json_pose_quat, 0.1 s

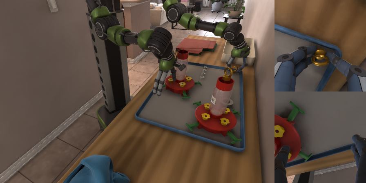R 653 -74 90, 0 0 -100, 27 -96 0, 126, tips 0 -75 146, 12 74 147, -12 74 147. L 705 426 22, 0 0 -100, 71 70 0, 19, tips 0 21 145, 12 -17 147, -12 -15 147. Base. Camera 1126 -529 510, -70 43 -57, 55 83 -5
{"right": {"position": [0.653, -0.074, 0.090], "rotation": [0.002, 0.991, 0.136, 0.000], "gripper": 0.126, "thumb": [0.000, -0.075, 0.146], "index": [0.012, 0.074, 0.147], "middle": [-0.012, 0.074, 0.147]}, "left": {"position": [0.705, 0.426, 0.022], "rotation": [0.001, 0.385, 0.923, -0.001], "gripper": 0.019, "thumb": [0.000, 0.021, 0.145], "index": [0.012, -0.017, 0.147], "middle": [-0.012, -0.015, 0.147]}, "base": [0.000, 0.000, 0.000]}

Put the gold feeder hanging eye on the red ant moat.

{"left": {"position": [0.705, 0.426, 0.021], "rotation": [0.002, 0.386, 0.923, -0.001], "gripper": 0.014, "index": [0.012, -0.011, 0.147], "middle": [-0.012, -0.009, 0.147]}}
